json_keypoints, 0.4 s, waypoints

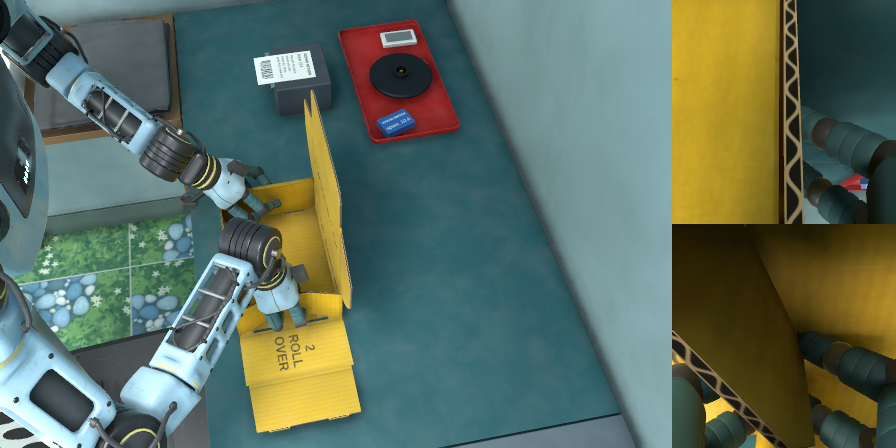R 397 -100 17, 19 0 -98, 5 100 1, 0, tips 18 -1 123, 19 14 127, -19 7 126, -19 -8 126. L 404 109 36, 64 -4 -77, 7 100 1, 4, tips 19 9 128, 19 -11 128, -19 -11 128, -19 9 129. Base. Camera 346 -615 1022, 14 54 -83, 97 -26 -1
{"right": {"points": [374.7, -100.7, 135.3, 396.4, -110.3, 17.3, 397.5, -90.3, 17.5], "thumb": [18.1, -0.6, 122.9], "index": [18.6, 14.1, 126.8], "middle": [-18.6, 6.6, 125.7], "ring": [-18.6, -8.4, 126.1]}, "left": {"points": [327.0, 113.0, 128.8, 404.4, 120.7, 36.6, 402.8, 96.9, 36.3], "thumb": [18.5, 8.6, 128.2], "index": [18.6, -11.5, 128.3], "middle": [-18.6, -11.0, 128.3], "ring": [-18.6, 8.8, 129.4]}, "base": [0.0, 0.0, 0.000]}

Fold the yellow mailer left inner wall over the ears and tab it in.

{"right": {"points": [371.2, -99.8, 123.3, 394.1, -111.5, 5.7, 395.2, -91.5, 5.6], "thumb": [18.5, 4.7, 120.7], "index": [18.6, 7.2, 127.1], "middle": [-18.6, -1.7, 120.7], "ring": [-18.6, 4.3, 119.4]}, "left": {"points": [324.7, 110.7, 111.3, 403.6, 117.3, 20.6, 402.3, 97.4, 20.2], "thumb": [18.5, -5.4, 121.1], "index": [18.6, 10.3, 116.1], "middle": [-18.6, 10.6, 115.9], "ring": [-18.6, -18.3, 112.4]}, "base": [0.0, -0.1, 0.000]}
